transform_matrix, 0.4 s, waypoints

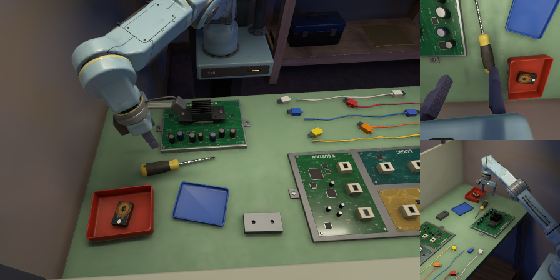R 711 -202 129, 4 21 -98, 97 21 9, 62. Camera 1055 -79 570, -61 1 -79, 5 100 -3
matrix: -0.228 0.973 0.044 0.711 0.954 0.215 0.209 -0.202 0.194 0.090 -0.977 0.129; gripper: 0.062

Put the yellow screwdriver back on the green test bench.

matrix: -0.231 0.972 0.037 0.707 0.954 0.219 0.205 -0.201 0.191 0.083 -0.978 0.153; gripper: 0.072
